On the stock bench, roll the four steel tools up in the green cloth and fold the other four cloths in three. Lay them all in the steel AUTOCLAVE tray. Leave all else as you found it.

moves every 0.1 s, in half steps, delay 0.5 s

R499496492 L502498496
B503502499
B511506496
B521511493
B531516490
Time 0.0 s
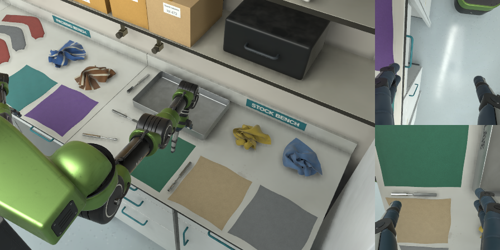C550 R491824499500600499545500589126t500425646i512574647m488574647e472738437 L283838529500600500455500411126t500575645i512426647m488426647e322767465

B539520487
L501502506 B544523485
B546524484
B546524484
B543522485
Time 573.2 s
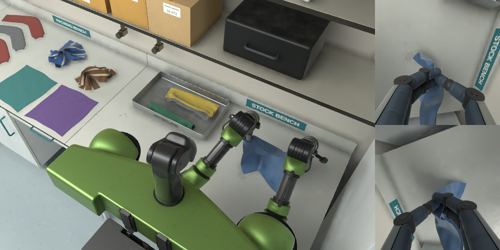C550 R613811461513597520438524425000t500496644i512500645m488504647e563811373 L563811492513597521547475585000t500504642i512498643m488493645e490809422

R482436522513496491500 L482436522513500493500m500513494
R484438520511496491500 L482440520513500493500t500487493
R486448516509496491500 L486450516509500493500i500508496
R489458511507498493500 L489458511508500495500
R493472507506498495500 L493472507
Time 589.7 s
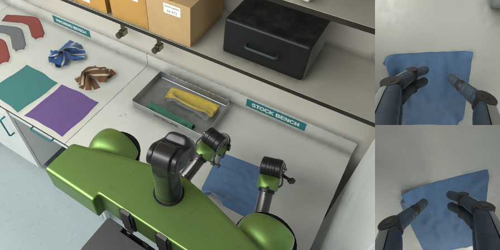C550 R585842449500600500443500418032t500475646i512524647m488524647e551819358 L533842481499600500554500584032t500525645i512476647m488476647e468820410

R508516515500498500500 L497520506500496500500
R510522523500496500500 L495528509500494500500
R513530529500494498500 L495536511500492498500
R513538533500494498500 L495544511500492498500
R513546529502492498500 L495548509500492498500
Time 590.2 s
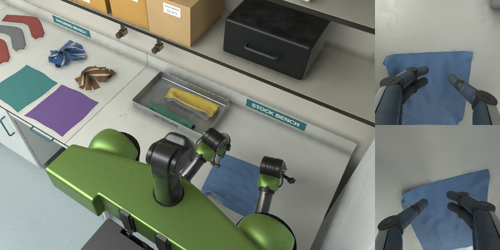C550 R585842449500600500443500418032t500475646i512524647m488524647e551819358 L533842482500600500553500585032t500525645i512476647m488476647e468820410

R510550523502492500500 L496550504500492500500
R507550513 L498546502
R503546506 L498540500
R500538500 L500532498
R500530498 L500524498
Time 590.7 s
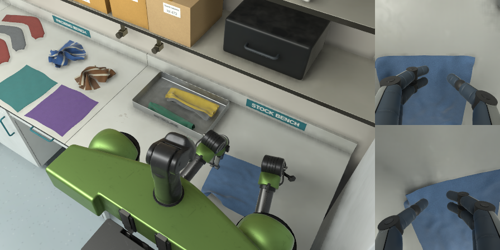C550 R587848454500600499445499416032t500475646i512524647m488524647e552818361 L532849484500600500550500587032t500525645i512476647m488476647e467820410

R500518498 L498516498
R500508498
hold
L500500498
hold
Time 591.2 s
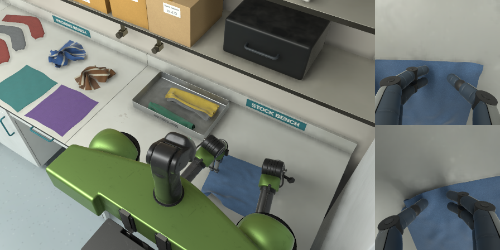C550 R589857457500600500448500415032t500475646i512524647m488524647e552818362 L532857484500600500547500588032t500525645i512476647m488476647e465821408

hold
hold
hold
L500498498
hold
hold
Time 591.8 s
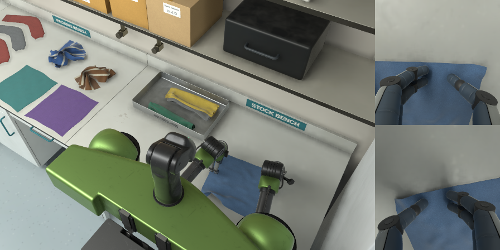C550 R589859457500600500448500415032t500475646i512524647m488524647e552818361 L532859484500600500547500588032t500525645i512476647m488476647e465821408

R500500498
L500502498
R500502498 L500504498
L500506498
R498502498 L500506498
R498502498 L500506498
Li500499500
R500504500
hold
Li500499501
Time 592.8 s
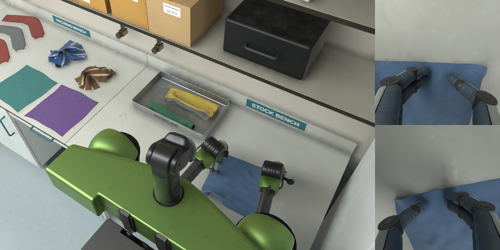C550 R589859457500600500448500415032t500475646i512524647m488524647e552818361 L532860484500600500547500588032t500525645i512476646m488476647e465821408

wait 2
Rt500505500i500495500m500495500 L498504498t500495500i500504500m500504500
R500502498
Rt500505500m500495500 Lt500495500i500504500m500504500
Rt500505500i500496500m500495500 Lt500495500i500504500m500504500
Rt500505500i500496500m500495500 Lt500495500m500504500
Rt500505500i500496500m500495500 Lt500495500i500504500m500504500
Rt500505500i500496500m500495500 Lt500496500m500504500
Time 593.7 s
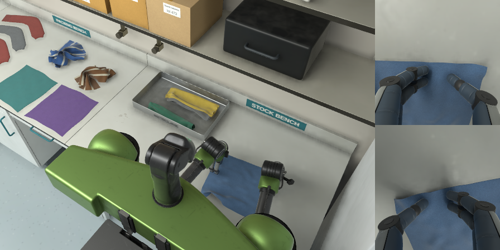C550 R589860457500600500448500415031t500476645i512523646m488524647e552818361 L532860484500600500547500588031t500524645i512477646m488477646e465821408

Rt500504500i500496500m500495500 Lt500496500i500503500m500504500
Rt500504500i500496500m500495500 Lt500496501i500503501m500504501
Rt500504500i500496500m500495500 Lt500496501i500503501m500504501
Rt500504500i500496500m500495500 L498506496t500495500i500504500m500505500
Rt500504500i500496500m500495500 Lt500494499i500505500m500506499
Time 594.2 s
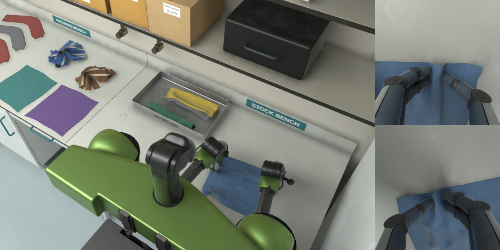C550 R589860457500600500448500415015t500484645i512516646m488516647e552818361 L532860484500600500547500588017t500516645i512483646m488483646e465821408

R498504498t500504500i500496500m500495500 L498506496t500498499i500505500m500507499
Rt500505500i500496500m500494500 Li500505500m500502499
Rt500505500i500496500m500494499 L498504498i500505500m500499500
R500502498t500500499i500495500m500498499 Li500504500
Rt500500499i500494500 Li500504500
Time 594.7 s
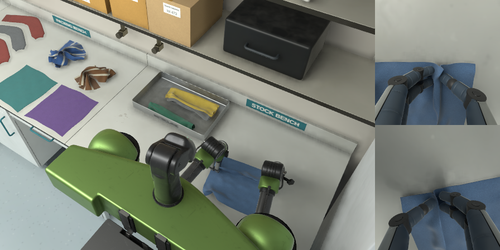C550 R589860457500600500448500415003t500490645i512511646m488509647e552818361 L532859484500600500547500588008t500512646i512487647m488486647e465821408

Ri500493499 Li500504500
Ri500498499m500498499 Li500505500
Rt500510496i500494497m500492497 Li500505500
Rt500517492i500488494m500486494 L500506498t500492497i500505498m500506498
R500504498t500522488i500484491m500483491 Lt500484492i500510494m500512495
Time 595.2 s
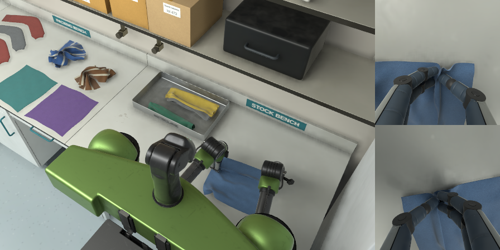C550 R589859457500600501448501415000t500492646i512508647m488507648e552818361 L532860484500600500547500588001t500510645i512494646m488489646e465821408

L498504498t500478488i500515491m500516492
Rm500484492 Lm500514494
Lt500481490
L498504498
hold
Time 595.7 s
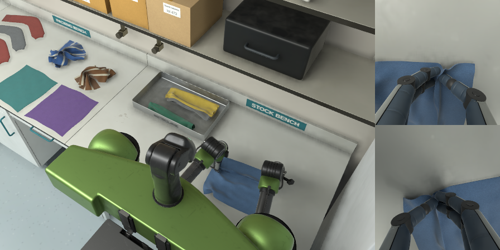C550 R589859457500600500448500415000t500492645i512505647m488504646e552818361 L532859484500600500547500588000t500510645i512497647m488490646e465821408

hold
hold
R500504498
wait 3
L498506498
hold
R500502498 L498504498
hold
hold
R500504498
hold
hold
R498502498
L498506498
hold
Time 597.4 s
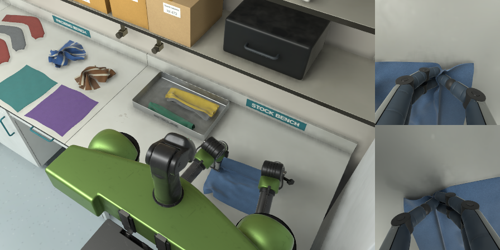C550 R589860457500600500448500415000t500493645i512504646m488504646e552818361 L532860484500600500547500588000t500509644i512496646m488494645e465821408

hold
R500504498
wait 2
R500492498 L498494498
R500478496500502500500 L498480498500498500500
R498460496500506500500 L498462498500496500500
R498444496 L498444496500494500500
R495432492502506498500 L495432492502496498500
R493426487504504498500 L495428490506498495500
R490426481508502495500 L493426489508500495500
R486426477508500495500 L490426485510500495500
R485428475508500495500 L488424483510502495500
R483426474508500495500 L488424481510502495500
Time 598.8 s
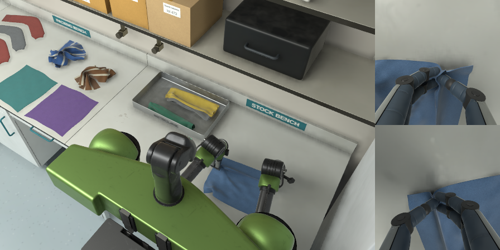C550 R589855457500600500446500416000t500493645i512504646m488504646e552818362 L532855484500600500546500589000t500508644i512496646m488494645e466821408

R483428474509500493500 L488424481510502495500
R485428475511500493500 L488426483509502493500
R485428475511502493500 L490426485511502493500
R485426475513502493500 L491424487513502493500
R485426475513502493500 L491424487515502492500
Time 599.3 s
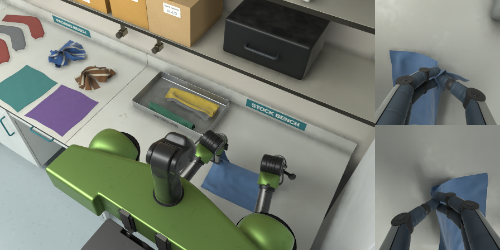C550 R587841454503600505445506417000t500493645i512504646m488504646e551819360 L531841482503600505545494589000t500508644i512496646m488494645e465821408

R485426475515502490500 L491422489515502490500
R488426477515502490500 L493424491517502490500
R490426483515502490500 L495424494517502490500
R497426494515502490500 L502426504517502490500
R503428506515502490500 L509430513515502490500
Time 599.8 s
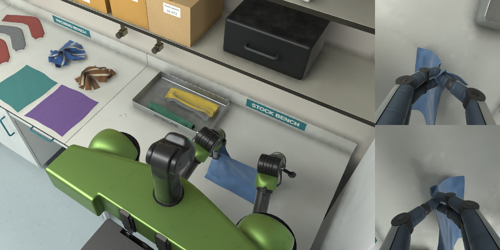C550 R584827450508599512445514418000t500493645i512504646m488504646e550819358 L529826480508599512546486588000t500508644i512496646m488494645e465821407

R510434517515502490500 L515438525513502493500
R517444524513500493500 L519448530511502493500
R519456526511500493500 L519460530510502495500
R517466524508500495500 L517470526508502495500
R510478515 L510480517
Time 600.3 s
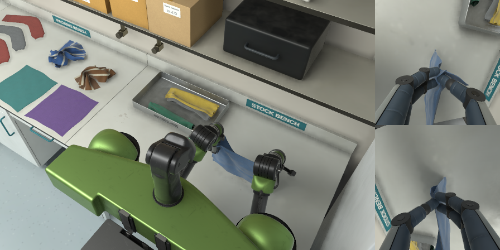C550 R582812446514596522445526421000t500493645i512504646m488504646e549820357 L528811479515596523546473585000t500508644i512496646m488494645e466821407

R505488508 L505488508504500498500
hold
hold
R500498498502500500500
hold
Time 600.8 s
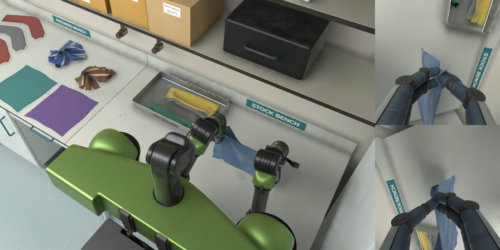C550 R585801451519593530446536424000t500493644i512504646m488504646e550818363 L532802484519593530545465582000t500508644i512496646m488494645e471819412

hold
hold
hold
hold
hold
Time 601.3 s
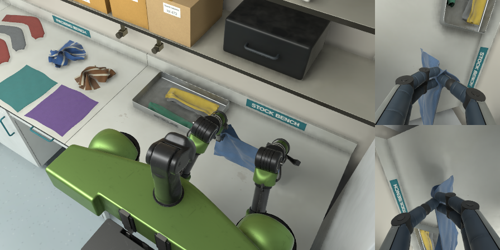C550 R586800452520593531446537424000t500493644i512504646m488504646e551817364 L533800486520593531545463581000t500508644i512496646m488494645e472819413

hold
hold
hold
B500502500
B500509500
